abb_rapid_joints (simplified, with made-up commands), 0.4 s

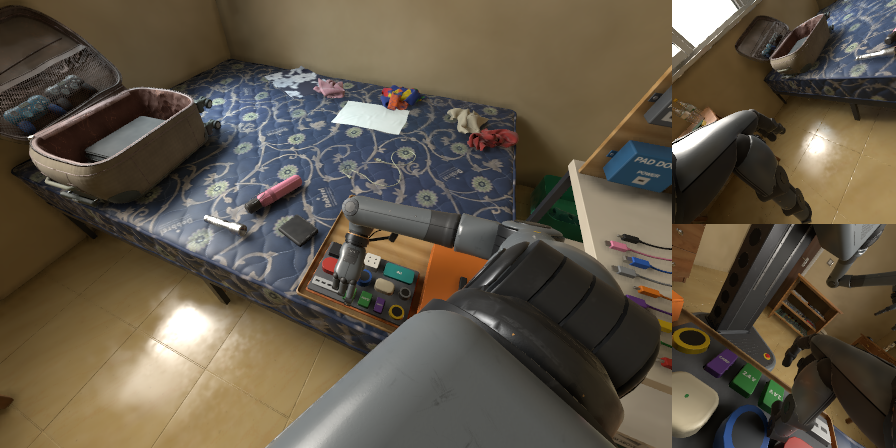R joints 3 58 -25 99 105 -87 -104, 341 -273 51, -13 22 -97, -48 84 25, 33, tips 17 13 110, 27 80 112, 6 44 75, -13 40 66. L joints -19 51 33 136 59 -86 15, 419 439 334, 0 0 -100, -100 0 0, 96, tips 17 13 122, 29 -106 123, 6 -107 125, -18 -107 121. Torso joints 471. Base. Head -38 50. Camera 111 -47 722, 51 -40 -76, -62 -79 0
T_ROB_R: MoveAbsJ [3.4,57.7,-25.4,99.2,105.1,-87.4,-104.2], v10, fine, tool0;
T_ROB_R: g_MoveTo 33.0;
T_ROB_R: Set_thumb [16.9,12.5,110.3];
T_ROB_R: Set_index [27.0,80.2,111.7];
T_ROB_R: Set_middle [5.6,43.8,75.1];
T_ROB_R: Set_ring [-13.1,40.4,66.4];
T_ROB_L: MoveAbsJ [-19.4,51.0,33.0,136.0,59.0,-85.5,14.5], v10, fine, tool0;
T_ROB_L: g_MoveTo 96.0;
T_ROB_L: Set_thumb [16.9,12.7,122.0];
T_ROB_L: Set_index [29.1,-106.0,123.5];
T_ROB_L: Set_middle [5.6,-106.9,124.6];
T_ROB_L: Set_ring [-18.0,-107.0,121.0];
Set_torso [471.3];
Set_base [0.0,0.0,0.0];
Set_head [-38.1,49.9];

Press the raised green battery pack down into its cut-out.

T_ROB_R: MoveAbsJ [2.1,61.1,-21.9,104.5,108.2,-88.3,-100.7], v100, fine, tool0;
T_ROB_R: Set_thumb [17.3,12.3,110.4];
T_ROB_R: Set_index [27.4,80.2,111.7];
T_ROB_R: Set_middle [5.6,43.8,75.2];
T_ROB_R: Set_ring [-13.2,40.5,66.4];
Set_base [0.0,-0.1,0.0];
Set_head [-38.0,49.9];
